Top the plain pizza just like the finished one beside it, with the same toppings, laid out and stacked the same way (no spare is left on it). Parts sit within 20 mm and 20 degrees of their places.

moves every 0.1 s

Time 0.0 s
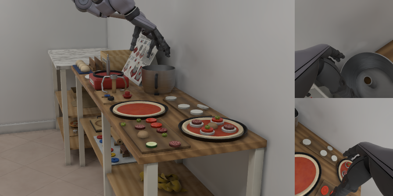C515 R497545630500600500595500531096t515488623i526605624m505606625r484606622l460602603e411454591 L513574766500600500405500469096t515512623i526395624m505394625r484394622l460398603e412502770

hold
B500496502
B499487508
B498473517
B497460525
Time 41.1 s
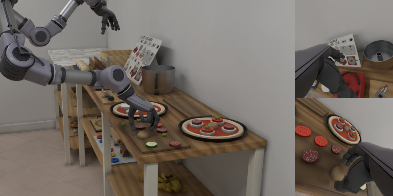C515 R494613573500600500599500514051t515514624i523580625m505580625r489540567l473537560e395547542 L449538748512599506445511417096t515512623i526395624m505394625r484394622l460398603e367543706

R501518500t500501500i500498500m500499500
R501510499t500505500i500495500m500495500
R501503500t500508500i499492500m500492500
Rt500511500i499490500m500490500
Rt500501500i500499500m500499500
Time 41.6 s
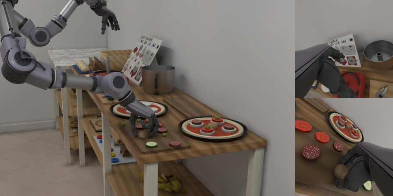C515 R495617573500600500599500514038t515520624i523573625m505572625r489540567l473537560e394550546 L449538748512599506445511417096t515512623i526395624m505394625r484394622l460398603e367543706

Rt500504499i500499499m500499499r500500498l500500499
Rt501506499r500500497l500500497
Rt501507499i500497500m500497499r500500497
Rr500500497l500500497
Rm500497500r500500497
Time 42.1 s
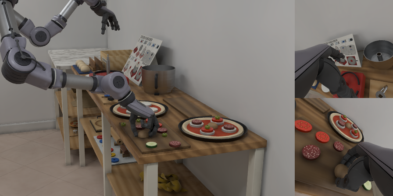C515 R495617573500600499599500514036t515521624i523572625m505572625r489540563l473537556e394550546 L449538748512599506445511417096t515512623i526395624m505394625r484394622l460398603e367543706

Ri500497500m500496500r500500497l500500498
R499499500t500506499r500500497l500501498
R499491500t500507499
R500481502i500496499m500496499r500501498l500501498
R500472513501499500500
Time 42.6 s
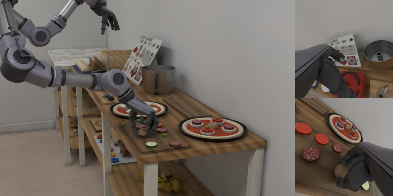C515 R494613574500600500599500514035t515521624i523572625m505572625r489540559l473538553e395548543 L449538748512599506445511417096t515512623i526395624m505394625r484394622l460398603e367543706

R499469527501498500500
R497477540500497500500i500497500r500501499l500501499
R496488547500497500500
R496496550500497500500
R497499551500497500500
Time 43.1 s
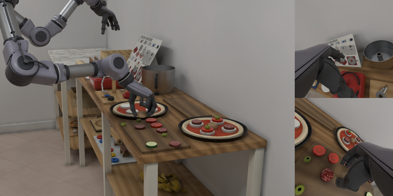C515 R493603594500600500598500519035t515521624i523571626m505571625r488542557l472539552e395555554 L449538748512599506445511417096t515512623i526395624m505394625r484394622l460398603e367543706

R497500550500497500500
R496500550
R496500551500498500500
R497500551500497500500
R497500550500497500500
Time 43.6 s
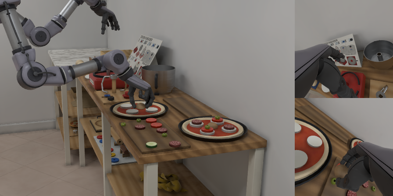C515 R491603622500600500597500523035t515521624i523571626m505571625r488542557l472539552e394565583 L449538749512599506445511417096t515512623i526395624m505394625r484394622l460398603e367543706

R496500551500497500500
R496500551500497500500
R497501550500498500500
R497503550500498500500
R496509548500497500500
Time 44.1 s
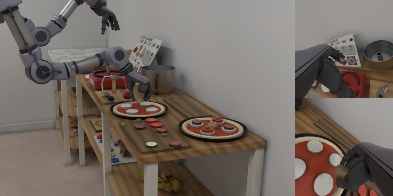C515 R489604649500600500596500528035t515521624i523571626m505571625r488542557l472539552e393565609 L449538749512599506445511417096t515512623i526395624m505394625r484394622l460398603e367543706

R497520540
R498529529501498500500
R499528515
R499522504t500505499i500498499m500497499
R500513499t500502500i500499500m500499500
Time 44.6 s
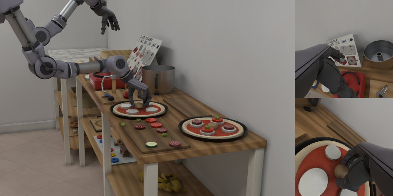C515 R488616663500600500595500531035t515521624i523571625m505571625r488542557l472539552e393563619 L449538748512599506445511417096t515512623i526395624m505394625r484394622l460398603e367543706

Rt500499500i500501500m500501500
hold
R500501500t500499500i500501500m500501500
Rt500499500i500501500m500501500
Rt500497500i500503500m500503500
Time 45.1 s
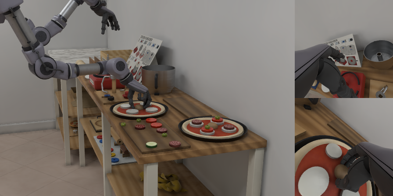C515 R489617662500600501595500531039t515519624i523573625m505573625r488542557l472539552e393563619 L449538748512599506445511417096t515512623i526395624m505394625r484394622l460398603e367543706

Rt500495500i501507500m500506500r500499503l500499502
Rm500506500r500499505l500499504
Ri500505500m500505500r500499506l500499505
Ri500502500r500499505l500499505
R500498500t500498500m500504500
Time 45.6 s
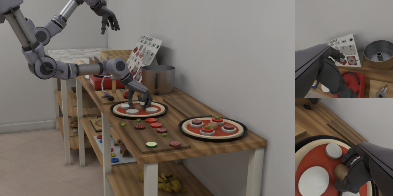C515 R488617662500600501595500531050t514515624i523580625m505579625r489540564l473538557e393563619 L449538748512599506445511417096t515512623i526395624m505394625r484394622l460398603e367543706

R500489499499499500500t501495500i500502500m500506500r500500502
R501479497t501497500m500503500l500500501
R505472486500496500500t500499500m500499500
R509471473500494500500m500498500
R513478461500493500500
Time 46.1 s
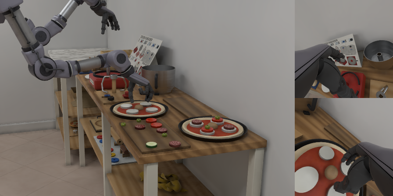C515 R490606656500600500593500536056t515512624i524582625m505582625r489540566l473538559e394564614 L449538749512599506445511417096t515512623i526395624m505394625r484394622l460398603e367543706

R515488456500493500500
R515495452500493500500
R515498452500493501500
R515499453500493500500
R516500453500493500500
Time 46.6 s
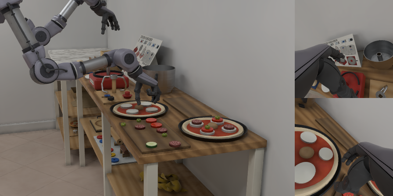C515 R498603631500600500588500548055t515512624i524582625m505582625r489540566l473538559e402563589 L449538748512599505445511417096t515512623i526395624m505394625r484394622l460398603e367543706

R515501452500493500500
R516502451500493500500
R515504453500493500500
R514509456500493500500
R510514470501495500500
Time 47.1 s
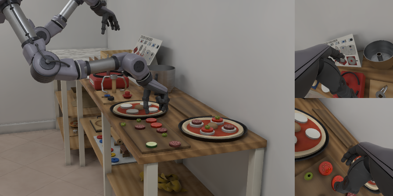C515 R506605606500600500580500559055t515512624i524582625m505582625r489540566l473538559e410554568 L449538748512599505445511417096t515512623i526395624m505394625r484394622l460398603e367543706

R505517484501497500500
R501512495
R500505499
hold
hold
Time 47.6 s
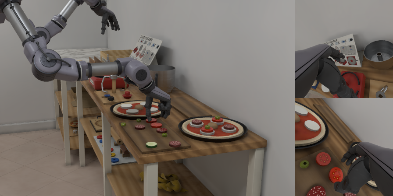C515 R508610602500600501579500562055t515512624i524582625m505582625r489540566l473538559e411553567 L449538748512599506445511417096t515512623i526395624m505394625r484394622l460398603e367543706

R499508500
R499516500499500500500
R499518500
R499515501t500502500i500498500m500498500
R500508500t500505500i500495500m500495500
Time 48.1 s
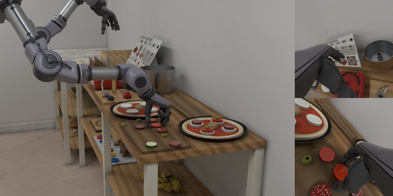C515 R507617602500600500579500562053t515513624i524581625m505581625r489540566l473538559e411554570 L449538748512599506445511417096t515512623i526395624m505394625r484394622l460398603e367543706

R501502500t500509500i499492500m500492500
Rt500511500i499490500m500490500
Rt500501500i500499500m500499500
Rt501504499i500498499m500499499r500500499l500500499
Rt501506499i500498499m500498499r500500497l500500497
Rt501507499i500496499m500497499
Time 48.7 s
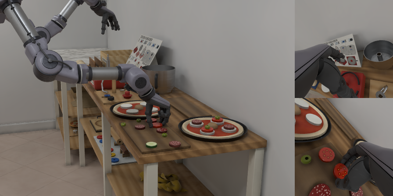C515 R508617602500600500579500562040t515520624i523575625m505574625r489540564l473538558e411554570 L449538748512599506445511417096t515512623i526395624m505394625r484394622l460398603e367543706

R500501501i500496500m500497500r500500497l500500498
Rr500500497l500500498
Rm500497500l500500498
R499499500t500507499r500500497l500500498
R499490500
